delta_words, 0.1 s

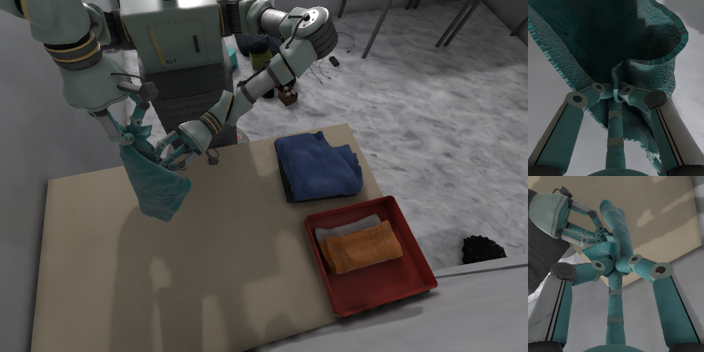R -233 405 282, 2 99 -12, -73 -6 -68, 4, tips 0 -13 144, 10 2 143, -7 3 143. L -228 572 300, -68 9 -73, 73 -5 -68, 2, tips 0 8 148, 6 -7 147, -8 -6 148. Base. Camera 897, 4 90 44, 100 -5 0

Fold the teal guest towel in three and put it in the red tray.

R right 3 down 1 near 6 tipnear 4 ccw 4 open 10t500519489i473489480m524487481 L right 16 up 3 near 7 tipnear 1 ccw 1 tipright 5 open 38t500470480i468521470m535522468 B500500500
